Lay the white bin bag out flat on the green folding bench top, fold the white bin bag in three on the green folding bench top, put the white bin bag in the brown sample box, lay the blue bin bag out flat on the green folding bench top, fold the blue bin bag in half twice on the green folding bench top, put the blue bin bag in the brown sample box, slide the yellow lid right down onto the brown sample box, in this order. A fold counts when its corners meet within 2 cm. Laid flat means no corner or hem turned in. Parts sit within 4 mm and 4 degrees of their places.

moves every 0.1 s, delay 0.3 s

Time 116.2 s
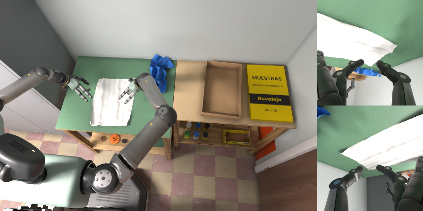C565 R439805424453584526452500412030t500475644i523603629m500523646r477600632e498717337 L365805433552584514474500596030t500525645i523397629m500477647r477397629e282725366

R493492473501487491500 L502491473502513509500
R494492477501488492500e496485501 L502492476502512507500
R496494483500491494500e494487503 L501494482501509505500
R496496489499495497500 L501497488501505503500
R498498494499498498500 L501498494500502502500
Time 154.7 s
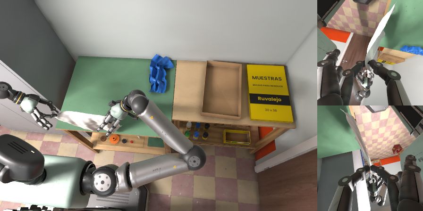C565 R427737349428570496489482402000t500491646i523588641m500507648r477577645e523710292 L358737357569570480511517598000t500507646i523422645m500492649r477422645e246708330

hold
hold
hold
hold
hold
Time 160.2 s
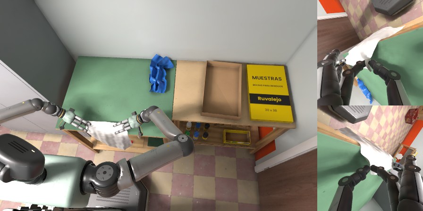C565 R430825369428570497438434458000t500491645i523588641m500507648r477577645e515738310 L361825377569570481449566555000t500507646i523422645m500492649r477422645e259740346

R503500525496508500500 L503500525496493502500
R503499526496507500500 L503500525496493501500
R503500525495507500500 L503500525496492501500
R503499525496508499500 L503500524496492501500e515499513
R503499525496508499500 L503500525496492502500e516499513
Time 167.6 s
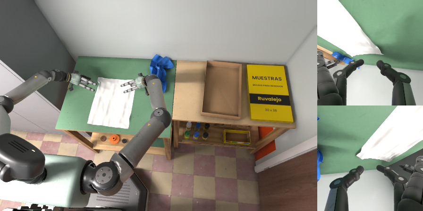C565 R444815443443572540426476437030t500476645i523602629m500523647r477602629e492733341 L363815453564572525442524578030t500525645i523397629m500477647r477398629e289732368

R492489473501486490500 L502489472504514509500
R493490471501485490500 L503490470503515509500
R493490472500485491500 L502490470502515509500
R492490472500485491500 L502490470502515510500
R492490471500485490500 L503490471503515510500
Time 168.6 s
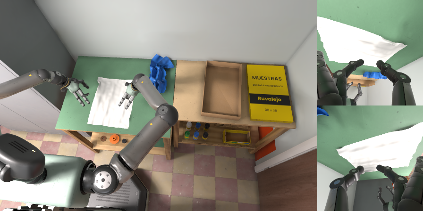C565 R437803415458589519467505406030t500475645i523602629m500523647r477602629e499711336 L366803424545589509489495599030t500525645i523397629m500477647r477398629e284710366

R496496488500494496500 L501496487501506504500
R498497494 L500498493500503502500
R499499497499499499500
hold
R499499499
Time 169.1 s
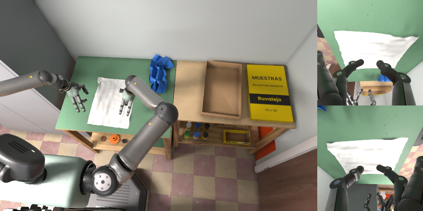C565 R435799404466593513488509401030t500475645i523602629m500523647r477602629e498704335 L367800412535593505510491599030t500525645i523397629m500477647r477398629e287702366

hold
hold
hold
R499499501
hold
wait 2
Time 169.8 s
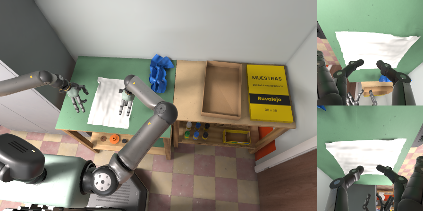C565 R434799403467594512489508401030t500475645i523602629m500523647r477602629e498704335 L367799412535594504511492599030t500525645i523397629m500477647r477398629e287702366

B502499500
B509493501
B520485501
B529479502
B529480502
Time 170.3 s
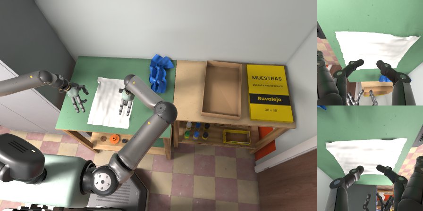C565 R434799404467594512489508401030t500475645i523602629m500523647r477602629e498704336 L367799412535594504511492599030t500525645i523397629m500477647r477398629e287702366

B519487501
hold
hold
hold
hold
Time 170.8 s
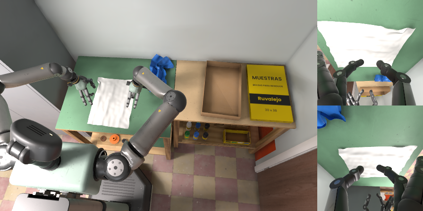C565 R445801417467594511489507401030t500475645i523602629m500523647r477602629e507704348 L378801425534594503511493599030t500525645i523397629m500477647r477398629e297702377

hold
hold
hold
hold
hold
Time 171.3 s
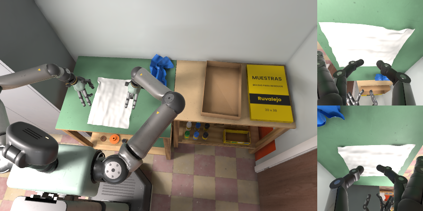C565 R443799415467594512489509401030t500475645i523602629m500523647r477602629e507704348 L376799422535594504511492599030t500525645i523397629m500477647r477398629e297702376

hold
L499503504t500498500m500504500
L499507511500500499500t500494500m500507500
L498512519t500491500m500510500
L495516527501500498500t500490500m500506500
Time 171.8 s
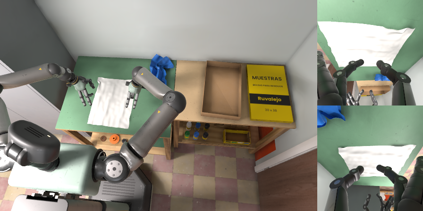C565 R444799415467594512489509401030t500475645i523602629m500523647r477602629e507704347 L376799423535594504511492599030t500525645i523397629m500477647r477398629e297702377

L494520534501501497500t500495500m500506499
L494523538501501497500t500495500m500504500
L495523538501500498500t500498499i500501501m500506498r500501501
L495524537501500498500t500499500m500501500r500499500
L497523530501500498500t500499500m500503499
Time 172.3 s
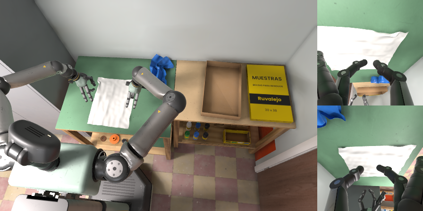C565 R444799415467594512489508401030t500475645i523602629m500523647r477602629e507704348 L374807436538592504511491599012t500516645i523397629m500486647r477398629e302708380

L499522523501500498500t500495499i500503502m500507498r500503502
L501519515t500501500i500500499m500500501r500501500
L502515509t500500501i500499499m500497501r500498498
L502510504t500501501r500496496
L501506502
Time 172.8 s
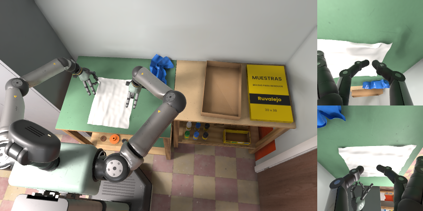C565 R444799416467594512489508401030t500475645i523602629m500523647r477602629e507704347 L372819453541591504512490599005t500514645i523398630m500491646r477397629e316721385

L500502500r500496496
Lr500496496
Lr500496496
hold
L499500498t500501500m500499500
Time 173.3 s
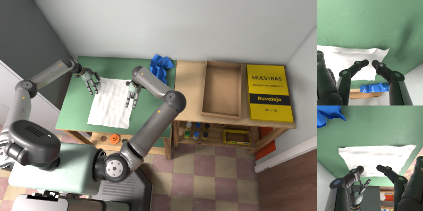C565 R444799415467594512489508401030t500475645i523602629m500523647r477602629e507704347 L373826458542591505511490599006t500513645i523398629m500489647r477401633e322727385

L498502497498500500500
L498505496495500499500r500496496
L499509495493500498500
L499510494493500498500
L501509494
L502507496499500500500r500496496
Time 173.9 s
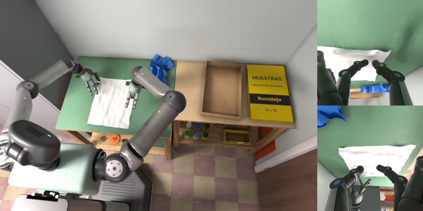C565 R444799415467594512489508401030t500475645i523602629m500523647r477602629e507704347 L373828457542591501511493599007t500514645i523398629m500488647r477402633e324728385

L502507497
L502506497
L502505497r500494494
L501504497
hold
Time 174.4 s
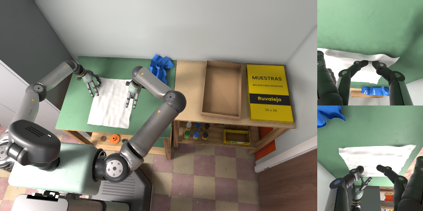C565 R444799415467594512489508401030t500475645i523602629m500523647r477602629e507704347 L374833455544590495511500599008t500514645i523398629m500488647r477402633e331735385

Lr500496496
hold
Lt500502501
hold
hold
L500501496t500503501r500496496
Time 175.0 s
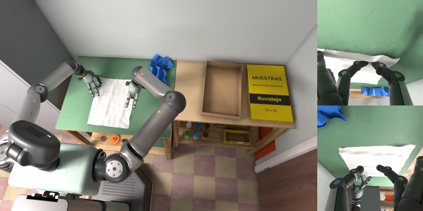C565 R444799415467594512489508401030t500475645i523602629m500523647r477602629e507704348 L374834456544590496511499599007t500513644i523398629m500488646r477402633e332736384

L500497496
L500490496
R498500499t500498500m500502500 L499483495t500503501m500498500
R495502498500500502500t500494500m500505500 L498479488499500499500t500505500m500494500r500496496
R492506498499500504500t500491500m500508500 L498478480499500498500t500508500m500491500
R487510499498500506500t500491500m500509500 L498479470499500497500t500510499m500489500
R482514499497500508500t500493500 L498479462498500495500t500511500m500489500
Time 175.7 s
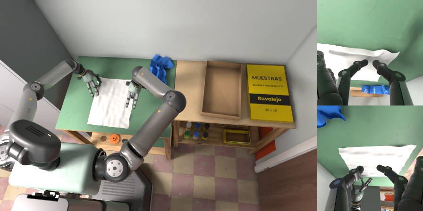C565 R443800416467594512489508401032t500475645i523602629m500524647r477602629e507704348 L375829454544590495511500599010t500516645i523398629m500487647r477402633e328732385

R480517499497500509500 L498481456498500495500t500512500m500488500r500496496e454485489
R480518499497500510500 L499482455498500495500t500511500m500489500r500494494e459488487
R482516499497500509500 L500484458497501495500e468494487
R485513499498500508500 L500487465498501495500e473498489
R489509499499500506500 L500490475r500496496
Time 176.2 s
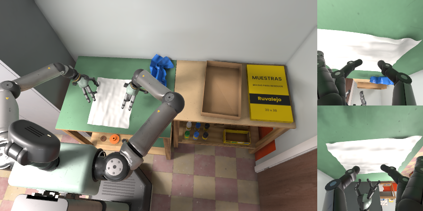C565 R436806415456589507488502401050t500465645i523602629m500533647r477602629e506711350 L374819438549587494511501599036t500528645i523398629m500474647r477402633e304721382

R493506499499500504500 L499493483498500498500
R497503499 L500497491t500501500
hold
hold
Lr500496496
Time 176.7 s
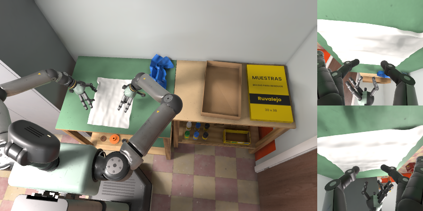C565 R428813415445583503489496401051t500465645i523602629m500534647r477602629e504719352 L375813421555583492511503599051t500535645i523398629m500466647r477401632e289718375

hold
hold
hold
R501499500 Lr500496496
hold
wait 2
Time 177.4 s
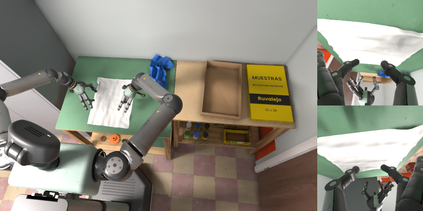C565 R428813415444583503488496401051t500465645i523602629m500534647r477602629e504719352 L375813421555583491511504599051t500535645i523398629m500466647r477402633e289718375

L499501503500500499500t500496500m500503500
L497502508500500498500t500493500m500507500
L495505515499500497500t500490500m500510500
L494507522498500496500t500488500m500512500
L493509529498500494500t500487500m500512500
L492511533498499493500t500487500m500512500
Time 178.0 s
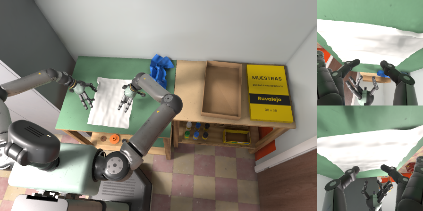C565 R428813415444583504488496401051t500465645i523602629m500534647r477602629e504719352 L374813423557582491511504599047t500533645i523398629m500468647r477402633e290719375

L491512535497499493500t500497499m500503499
L492512533497499494500t500494498i500503503m500509497r500497497
L495513529498499495500t500497500i500499500m500502500r500495496
L496514524499500496500t500499500m500501500
L497514517t500495499i500501501m500505499r500497497
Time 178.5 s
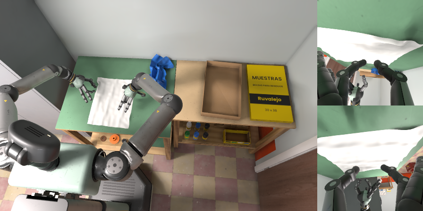C565 R428813415444583503488496401051t500465645i523602629m500534647r477602629e504719352 L371818437564576488511507599017t500518645i523398629m500484647r477402633e300727380

L499512511t500499501i500500499m500501501r500497497
L500508506501499500500t500498500i500499499m500502500r500498498
L500504502t500495498i500501501m500507497r500499499
L499501499t500499500i500497498m500501500r500496497
Li500497497m500498502
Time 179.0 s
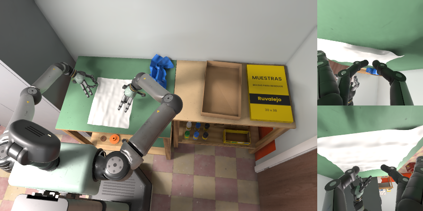C565 R428813415444583503488496401051t500465645i523602629m500534647r477602629e504719352 L368827452569570485512509599007t500514644i523399631m500489645r477401632e322741383

Lt500502501
Lm500497501
Li500496497
hold
Li500498498
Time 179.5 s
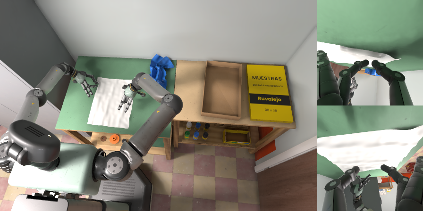C565 R428813415444583503488496401051t500465645i523602629m500534647r477602629e504719352 L368828453570570486512509599006t500513644i523400632m500489647r477398630e325744382

L500497495
hold
hold
hold
L501500497
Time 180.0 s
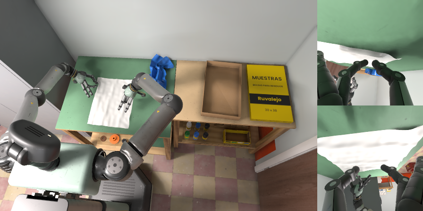C565 R428813415444583503488496401051t500465645i523602629m500534647r477602629e504719352 L368828452570570486511509599008t500513645i523397629m500488647r477397629e324744382

L502501498
L503503498
L505505497
L505505496
L504504496
L503502497
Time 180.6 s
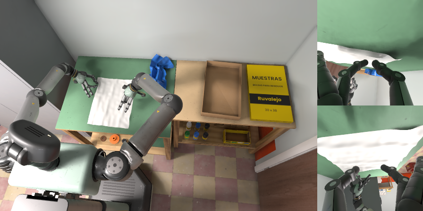C565 R428813415444583503488496401051t500465645i523602629m500534647r477602629e504719352 L369829453570570486511509599008t500513645i523397629m500488647r477397629e326745382

L503503496
L504503496
L503503496e503507497
L502502495
L501501496
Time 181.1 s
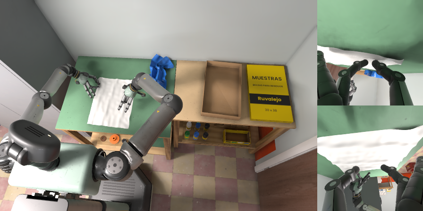C565 R428813415444583503488496401051t500465645i523602629m500534647r477602629e504719352 L371832453569571486512509599008t500513645i523397629m500488647r477397629e330750381

hold
L500501495t500501501e499504499
hold
Lt500502501
L500501495
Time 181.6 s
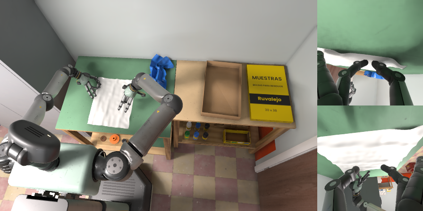C565 R428813415444583504488496401051t500465645i523602629m500534647r477602629e504719352 L373834453569571486512508599007t500513644i523397629m500488647r477397629e332753380

Lt500503502
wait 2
L500499495t500504502
L500496495
L500490494
R499499499 L500485493t500504501m500499500
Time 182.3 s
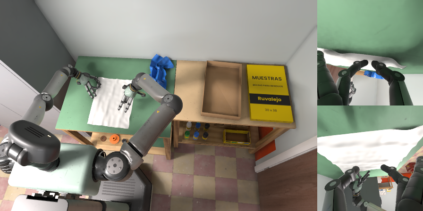C565 R428813415444583504488496401051t500465645i523602629m500534647r477602629e504719352 L373834453570570486512508599006t500512644i523397629m500488647r477397629e331752380

R498500498 L499481488501500501500t500504499m500495500
R498501497 L500480479501500503500t500507499m500492500
R497503496 L502481470502500505500t500509499m500489500
R497505496 L504484461502501506500t500511499m500489500e462475494
R497506497 L505485456502501506500t500512500m500488500
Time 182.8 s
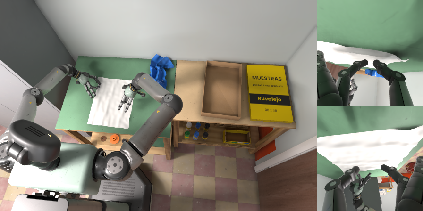C565 R428813415444583503488496401051t500465645i523602629m500534647r477602629e504719352 L373830451569571486511508599011t500516646i523397629m500487647r477397629e319740383

R496506497 L505486454502501507500t500512500m500489500
R496505496 L505488458502501507500m500492500
R497504496 L504490464502501506500
R499503498 L503493475501501504500
R499502499 L502495484500501502500
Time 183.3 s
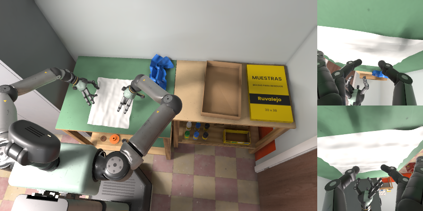C565 R426816414444583503488496401051t500465645i523602629m500534647r477602629e504721353 L375821433562578490510505599039t500529645i523397629m500472647r477397629e296725378

L501498492
hold
hold
hold
hold
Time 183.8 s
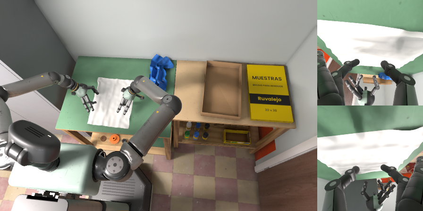C565 R425818413444583503488496401051t500465645i523602629m500534647r477602629e504722353 L376817419555583491511503599051t500535645i523397629m500466647r477397629e290720376

hold
L500500500
L500500501
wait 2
R499499499501500498500 L501499499502500502500
R499499501503501496500 L501499501504499504500
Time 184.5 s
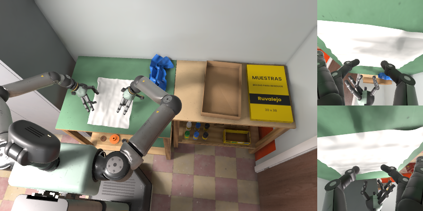C565 R425818413444583503488496401051t500465645i523602629m500534647r477602629e504722353 L376818420555583491511504599051t500535645i523397629m500466647r477397629e290720376

R499499503505501492500 L502499503507498506500
R499500505506502489500 L503500504509498509500
R497501507507503487500 L504500504510498511500
R497501507508503485500 L504500506512497512500e520486508
R497500508509503484500 L504500507513497513500e524486509
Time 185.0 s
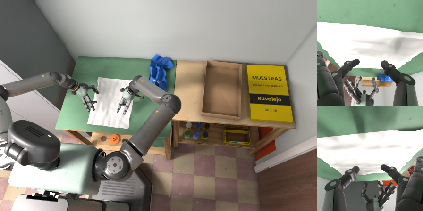C565 R425818414450586508487501401051t500465645i523602629m500534647r477602629e503720354 L377818421551586497510498600051t500535645i523397629m500466647r477397629e291719376

R498500508510503484500 L505500506513497513500e525492509
R498501507509503484500 L504501505513497513500
R497501507509503484500 L505500506513497513500
R497502508509503485500 L504502506512497513500
R498504507508503486500 L504504505511497511500
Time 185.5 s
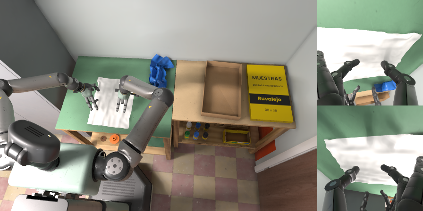C565 R424819419476594524485521403051t500465645i523602629m500534647r477602629e494715360 L378819425529594518508479597051t500535645i523397629m500466647r477397629e301713380

R499507505506502489500e472501512 L503507504508498509500
R498511502504501493500e478504509 L502510502506498506500
R499513501 L501513500
R500514500 L500514499501500501500
R500510499500500499500 L500511499
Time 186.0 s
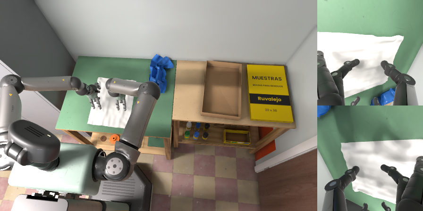C565 R424822424501592539489539408051t500465645i523602629m500534647r477602629e479713367 L380821429508592538510462592051t500535645i523397629m500466647r477397629e316712384

R500506498 L500506499
hold
R500500499
hold
hold
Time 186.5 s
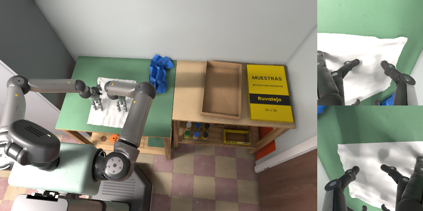C565 R424828424505591540490540409051t500465645i523602629m500534647r477602629e475717369 L380828430505591540510459591051t500535645i523397629m500466647r477397629e319716385

hold
R500500499 L500500499
R500501499 L500501499
R500501499 L500502499
R500502499 L500503499
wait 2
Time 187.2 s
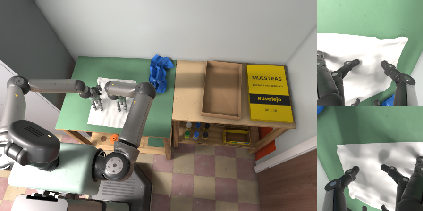C565 R424828424505591540490540409051t500465645i523602629m500534647r477602629e475717369 L380828429505591540510459591051t500535645i523397629m500466647r477397629e319716385

Rr500500501
R500501498
R500500497 L500501496
R500500495 L500501494
R500501490 L500502490r500501501
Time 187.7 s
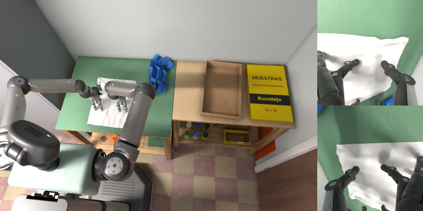C565 R424829424505592539490540409051t500465645i523603629m500534647r477603628e475718369 L380828430505592539510460591051t500535645i523397629m500466647r477397629e320716385

R500501486 L500502486
R501501483 L500502482
R501501482r500499501 L500502480i500501501e501500500
R501501481 L499502480502499500500
R501501481502499500500 L499502480
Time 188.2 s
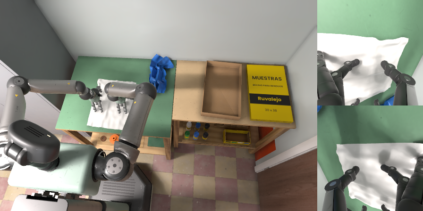C565 R424829422505592539490539409051t500465645i523603629m500534647r477603629e476717368 L380828427505592539510460591051t500535645i523397629m500466647r477397629e319716385

R500501481 L500502480
R500501481r500499501 L500502481r500502501
R500501483 L499503482
R501501485e500500501 L499503484
R501502489r500499500e499500501 L499503488i500501501
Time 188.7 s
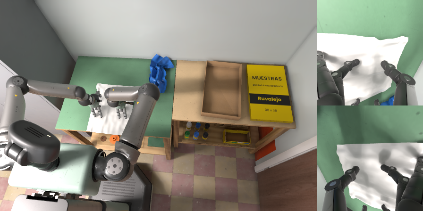C565 R424828411504592540490540409051t500465645i523603629m500534647r477603629e479717367 L380828416504592539510460591051t500535645i523397629m500466647r477397629e319715385

R500502492i500499501r500499500 L499503492
Rr500500499 L499503495
Rr500503497
Rr500504496
Rr500504495 L500502499
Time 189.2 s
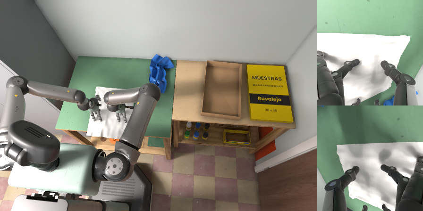C565 R424828405504592540490540409051t500465645i523603629m500534647r477601631e480716367 L380828409504592539510461591051t500535645i523397629m500466647r477398629e319716385

Rr500504494 Li500501501
Ri500500499r500505493 Li500502501
Rr500506492 Lr500501501
Rr500507491
Rr500507491 Li500502502
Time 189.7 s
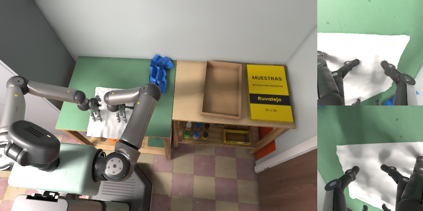C565 R424828404504592539490539409051t500465645i523602629m500534647r477601631e481716366 L380828409504592539510461591051t500535645i523397629m500466647r477398629e319716385

Ri500499502r500507491
Ri500500501r500506491 Lr500500501
Rr500503496
Ri500498502r500499501
Rr500498502
